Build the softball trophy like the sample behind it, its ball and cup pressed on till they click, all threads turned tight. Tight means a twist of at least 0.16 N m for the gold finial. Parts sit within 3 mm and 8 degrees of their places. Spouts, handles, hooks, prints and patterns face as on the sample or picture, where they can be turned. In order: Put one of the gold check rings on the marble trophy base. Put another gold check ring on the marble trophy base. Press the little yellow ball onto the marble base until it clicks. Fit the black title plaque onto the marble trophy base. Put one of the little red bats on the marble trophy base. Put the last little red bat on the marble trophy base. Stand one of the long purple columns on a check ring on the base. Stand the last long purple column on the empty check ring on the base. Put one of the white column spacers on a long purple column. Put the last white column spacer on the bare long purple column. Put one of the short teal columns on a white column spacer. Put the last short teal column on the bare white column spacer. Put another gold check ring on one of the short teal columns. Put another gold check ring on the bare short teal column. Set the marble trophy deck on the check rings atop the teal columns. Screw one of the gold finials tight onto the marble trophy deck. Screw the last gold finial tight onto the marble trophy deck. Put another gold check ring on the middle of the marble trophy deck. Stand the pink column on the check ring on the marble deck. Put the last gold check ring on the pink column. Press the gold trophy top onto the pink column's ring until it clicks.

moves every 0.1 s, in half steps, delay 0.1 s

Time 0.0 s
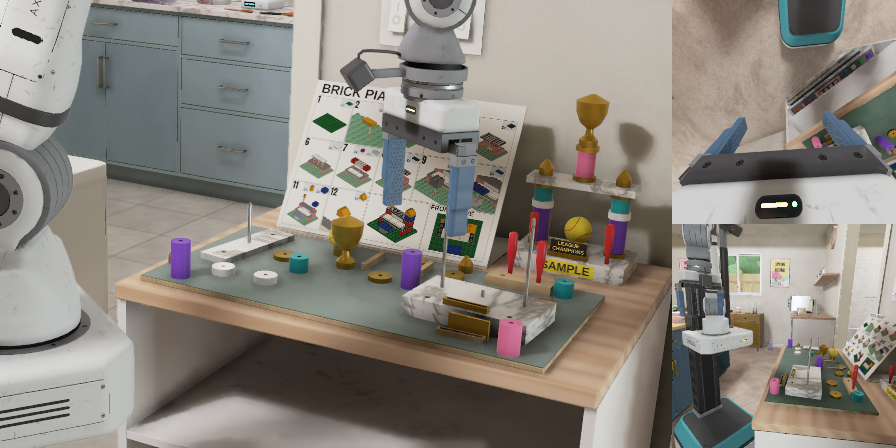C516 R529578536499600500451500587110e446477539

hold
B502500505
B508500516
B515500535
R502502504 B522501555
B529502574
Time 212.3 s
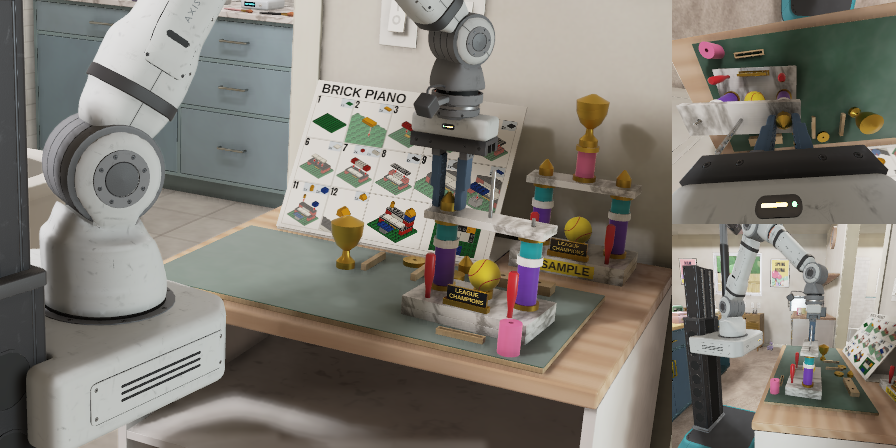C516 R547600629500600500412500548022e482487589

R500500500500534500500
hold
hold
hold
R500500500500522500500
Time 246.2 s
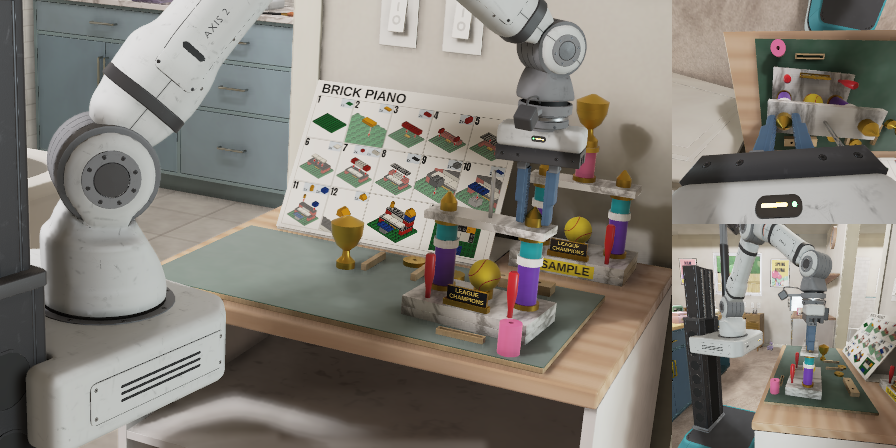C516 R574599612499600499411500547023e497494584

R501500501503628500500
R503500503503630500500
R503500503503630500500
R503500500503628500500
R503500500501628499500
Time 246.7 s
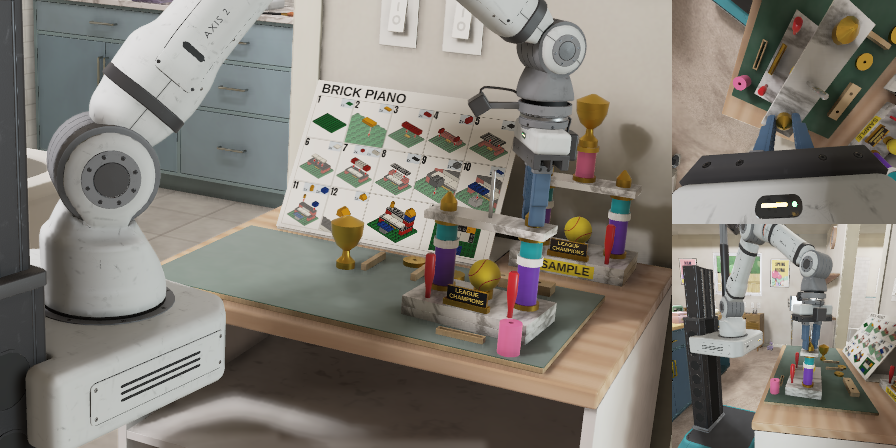C516 R573599612499600499503501600023e497495585

R503500500501628499500
R503500500501630499500
R503500500501630499500
R503500500501628499500
R501500499501628499500
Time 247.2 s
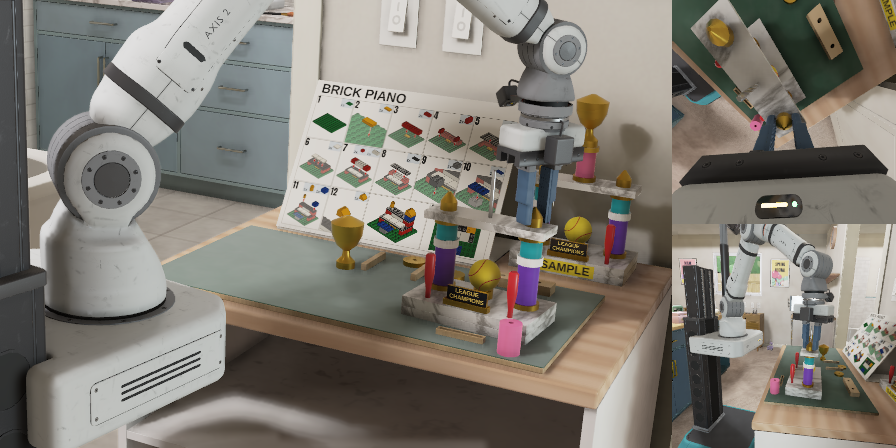C516 R574599612499600499591501541023e497495585

R501500499501628499500
R501500499501630499500
R501500499501630499500
R501500499501628499500
R500500500501602499500
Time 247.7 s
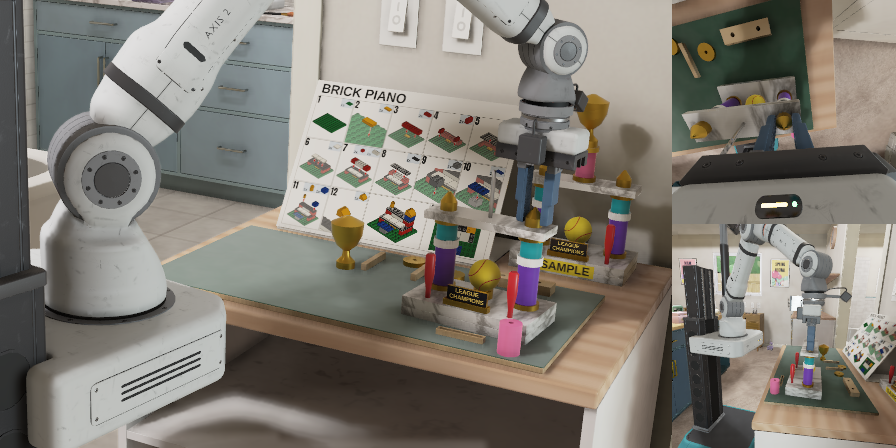C516 R574599612499600500577501436023e497495584

R499500499500554500500
hold
R499500499500502500500
hold
hold
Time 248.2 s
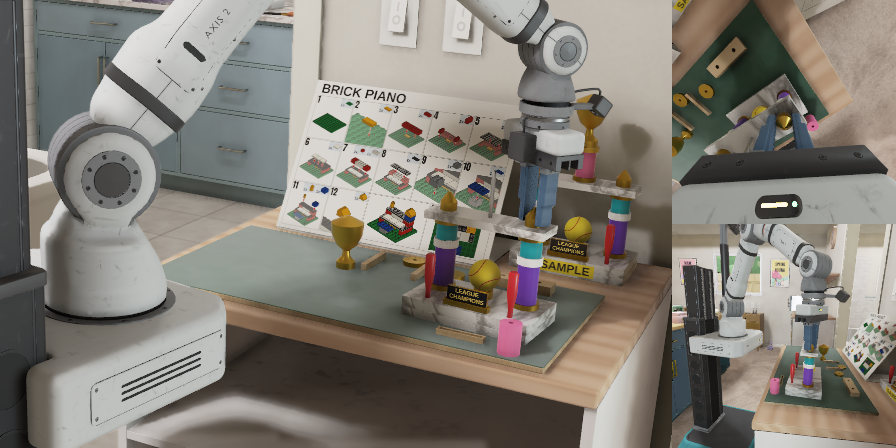C516 R574599612500600500550500413023e497495584

R499500499500486500510
R500500500500466500506
R500500500500428497500
R500498500500396497500
R500498500499376499500
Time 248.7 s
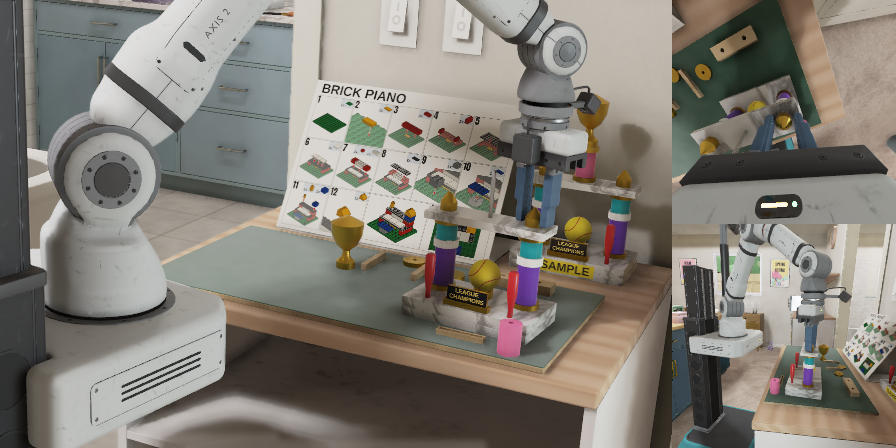C516 R574599612500600500576500435029e497495584

R500498500500372500500
R500500500500372500500
R499500499500372500500
R500500500499370499500
R500500500499370499500
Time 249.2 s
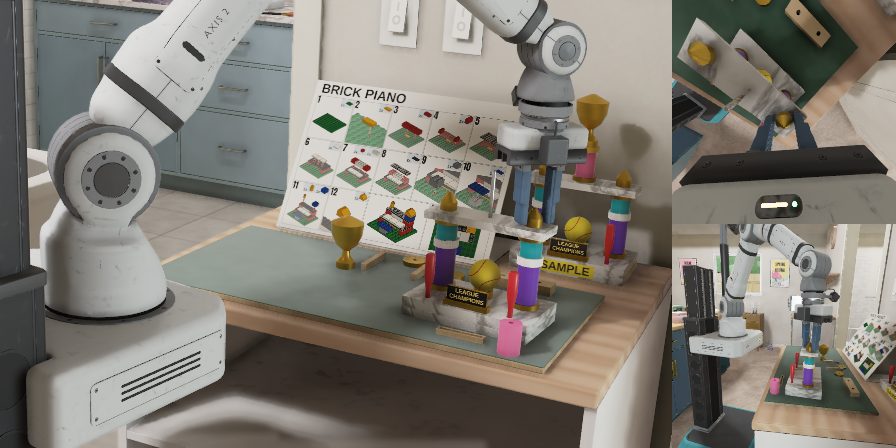C516 R574599612500600500592500539029e497494584

R500500500499372499500
R500500500500372500500
R500500500500372500500
R500500500500372500500
R499498499499372499500
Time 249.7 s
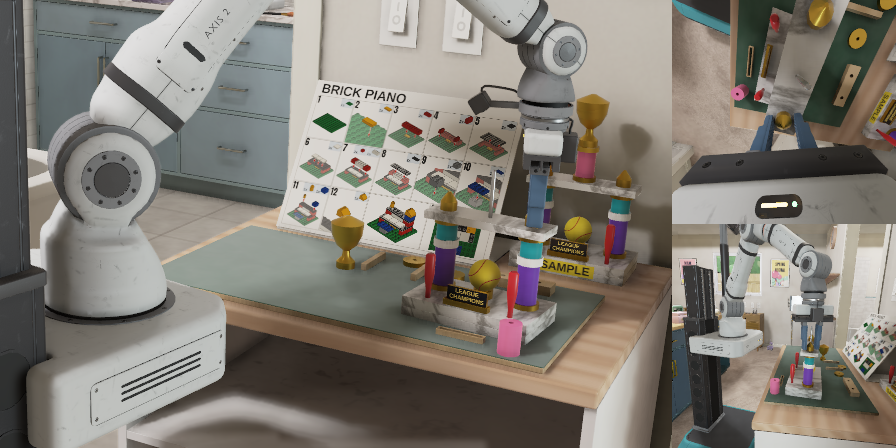C516 R574599612500600500506500600029e497495584

R500498500499372499500
R500500500499370499500
R500500500500370500500
R500500500500372500500
R500500500499372499500
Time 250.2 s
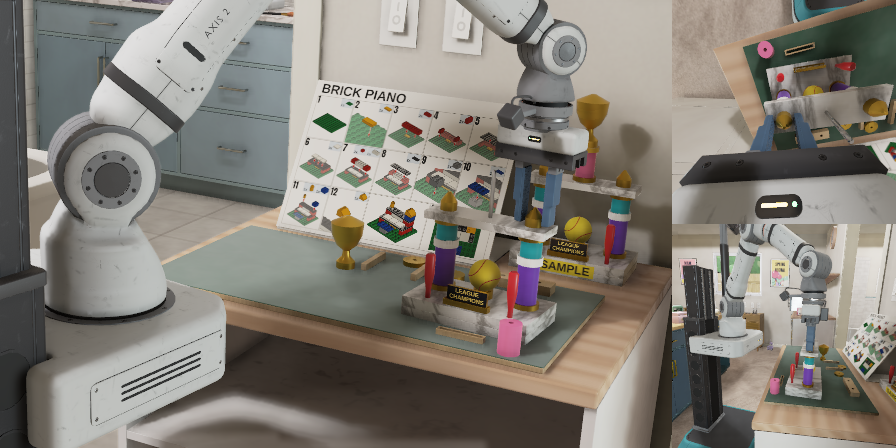C516 R574599612500600500413500548029e497494584

R500500500499372499500
R500500500499372499500
R500498500500372500500
R500500500500372500500
R500500500500372500500
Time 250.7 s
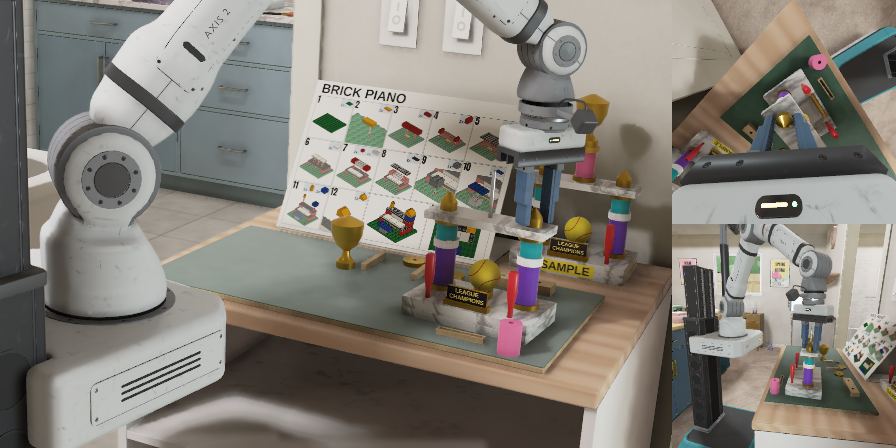C516 R574599612500600500418500443029e497495584

R500500500501370499500
R500498500500370497500
R499498499499380499500
R500500500499422499500
R500500500500468500500
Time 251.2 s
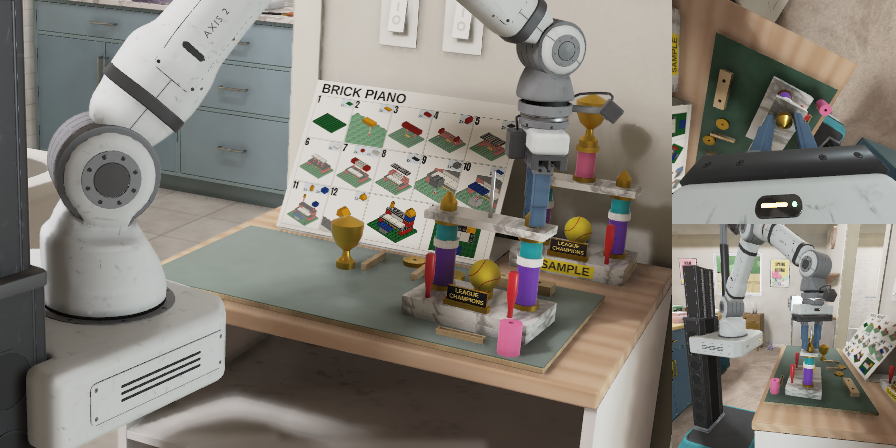C516 R574599612500600500511500401029e497494584

R500500500
R500498500500500500500
R500500500
R500500500500508500484
R500500500500520500500
R500500500501550501500
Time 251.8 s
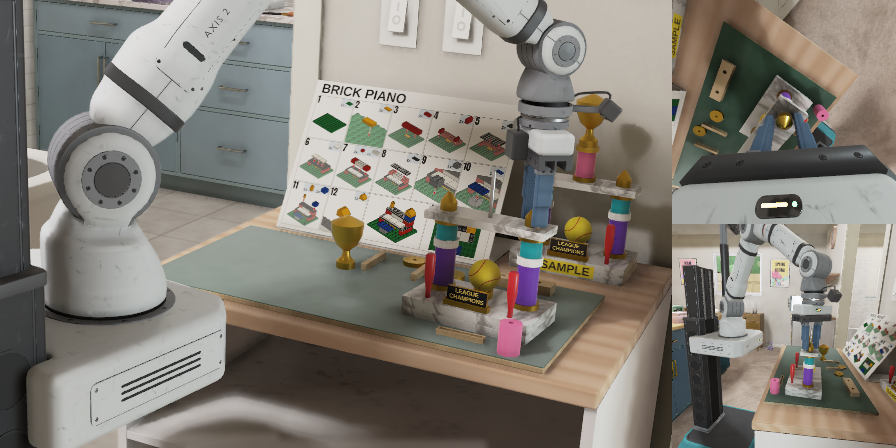C516 R574599612500600500515500401026e497494584

R500500500501588501500
R500500500501616501500
R500500500501626501500
R500500500501610501500
R500500500501580501500
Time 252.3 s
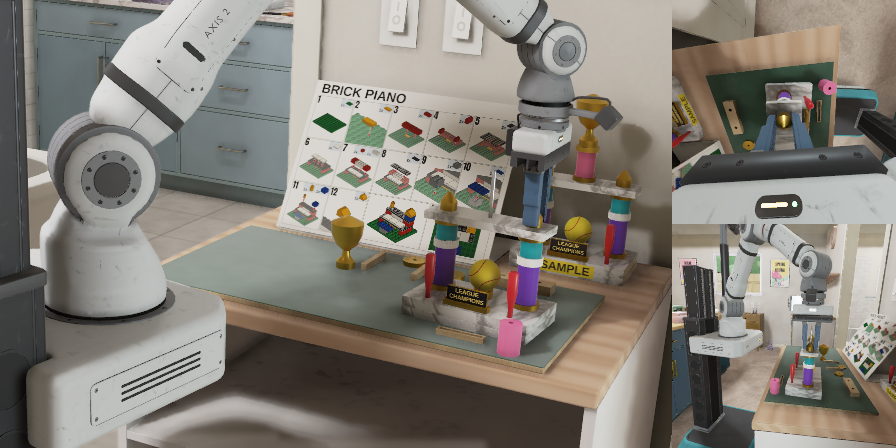C516 R574599612500600500443500418022e497494584

R500500500500554500500
R500500500500544500500
R501500501501542501500
R501500501501542501500
R501500501501560499500
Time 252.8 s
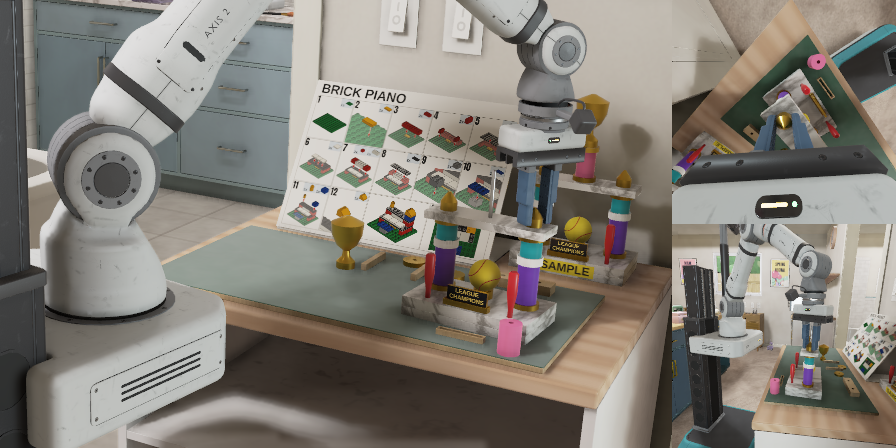C516 R574599612500600500409500458022e497494584

R501500501501592501500
R501500501501616501500
R501500501503626500500
R501500501503628500500
R501500501501630501500
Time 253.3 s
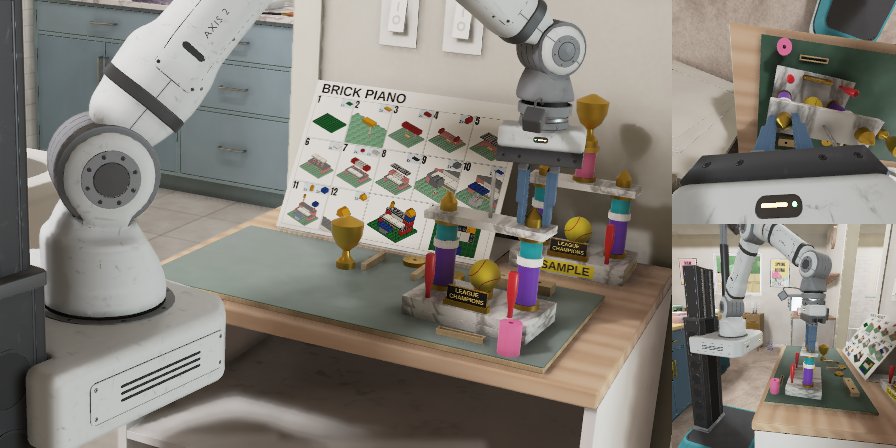C516 R574599612500600499407500536022e497494584

R501500501501628501500
R501500501503628500500
R501500501503628500500
R501500501503630500500
R501500501503628500500
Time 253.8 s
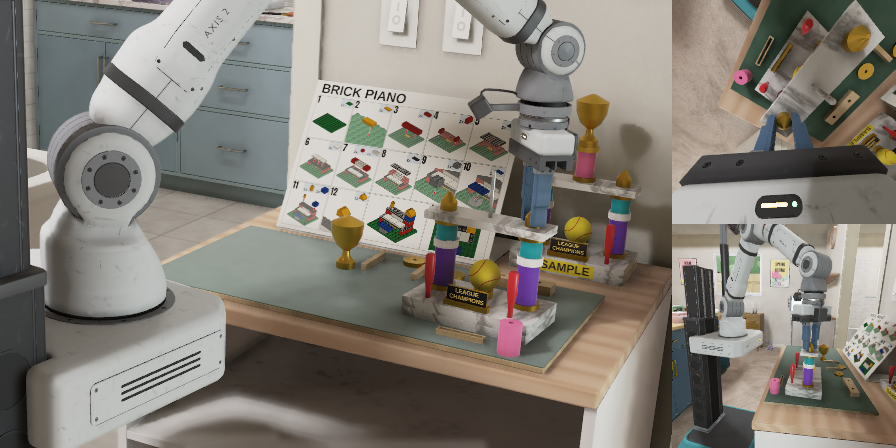C516 R574599612500600499491501600022e497494585

R501500501503628500500
R503500500503628500500
R503500500504628498500
R503500500504628498500
R501500499501630499500
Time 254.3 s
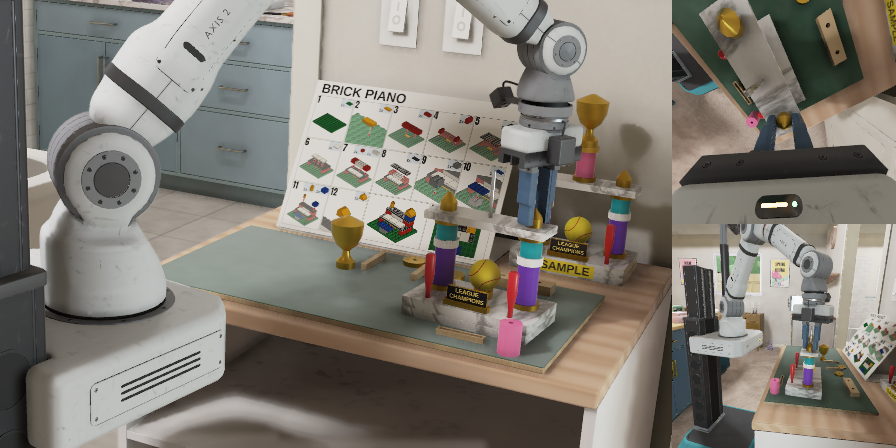C516 R574599612499600499585501552022e497495585

R501500499501612499500
R501500499501580499500
R500500500500494500500
hold
hold
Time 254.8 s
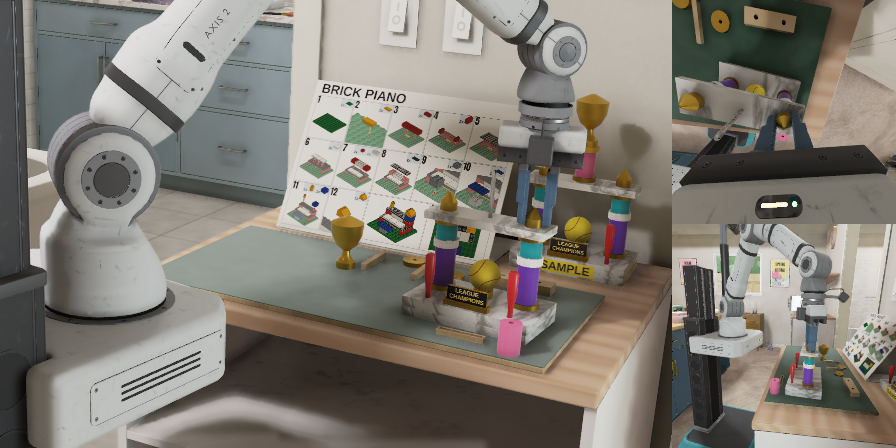C516 R574599612499600500599501484022e497495584

hold
hold
R500500500500520500500
R500500500500538500500
R500500500500532500500
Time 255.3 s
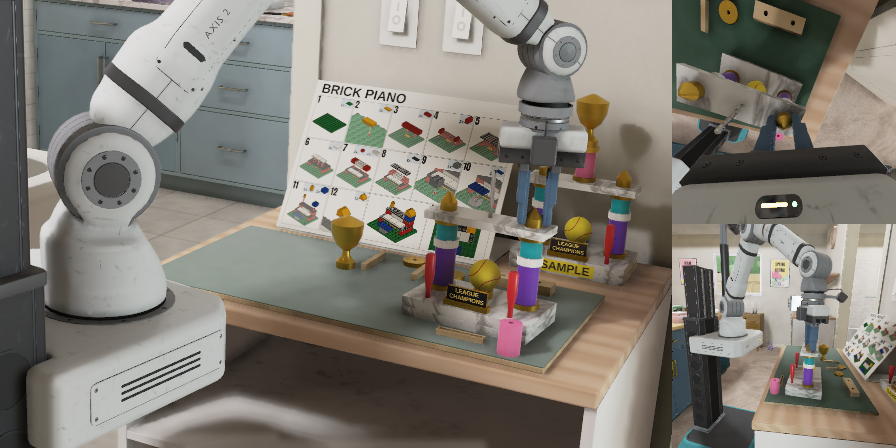C516 R574599612499600500599501486022e497495584

R500500500500514500500
hold
hold
R500500500500522500500
R500500500500536500500
